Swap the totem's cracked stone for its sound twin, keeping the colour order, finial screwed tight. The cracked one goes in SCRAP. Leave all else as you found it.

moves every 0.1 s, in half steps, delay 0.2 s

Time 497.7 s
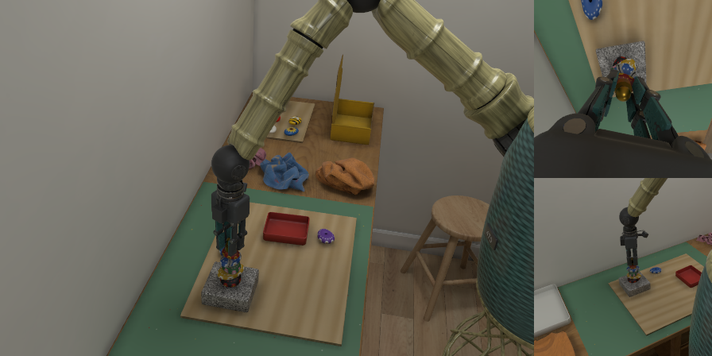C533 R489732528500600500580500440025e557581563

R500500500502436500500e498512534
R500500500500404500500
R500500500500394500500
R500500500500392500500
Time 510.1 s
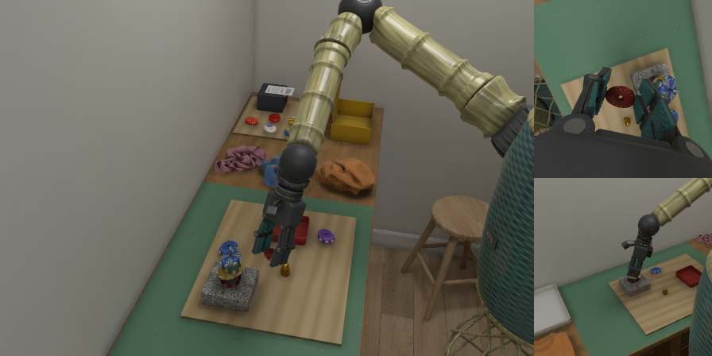C533 R515727511477595479431500573048e569614622

R515596492500506500500
R511598494500506500500
R507594497500506500500e470570487
R502584498500506502500
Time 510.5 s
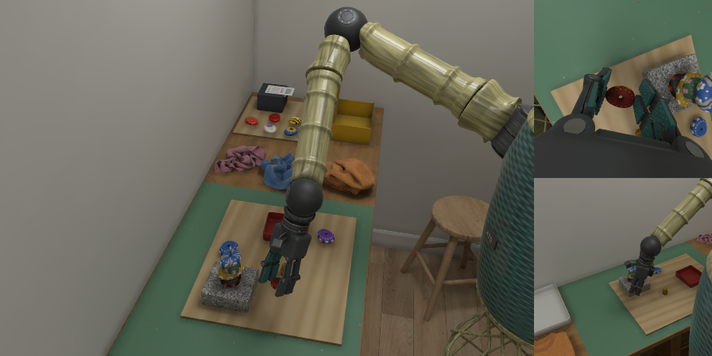C533 R519748508476595479435500576048e560624617

R502566498
R502546498500502500500
R502530500
R500522500
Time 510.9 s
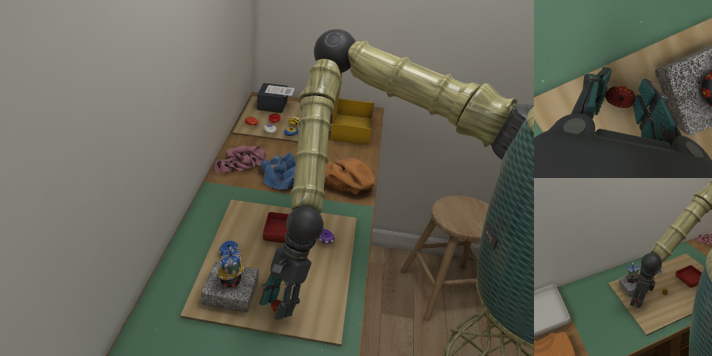C533 R519764508475595480437500578048e555638614

R500512500
hold
hold
R500502500500500500517
hold
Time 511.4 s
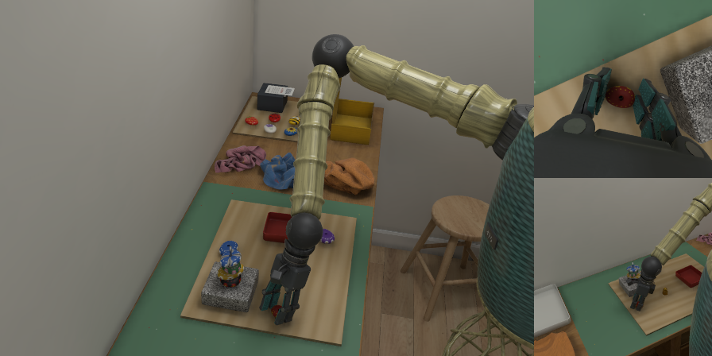C533 R519769508475595480438500578048e553641613

R500500500
hold
hold
hold
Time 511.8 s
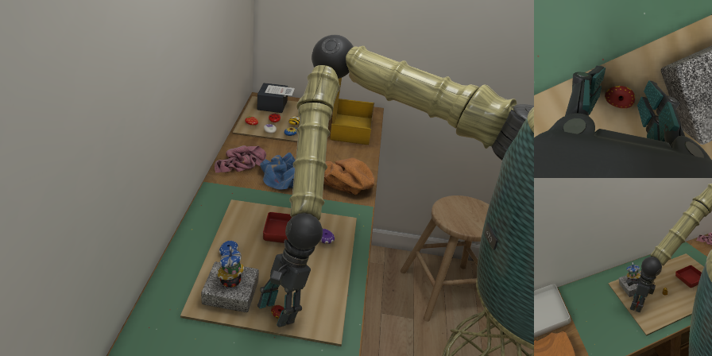C533 R519769508475595480438500578065e553642614

hold
R500468498500500500506
R500434500500498500500
R498414502500494500500
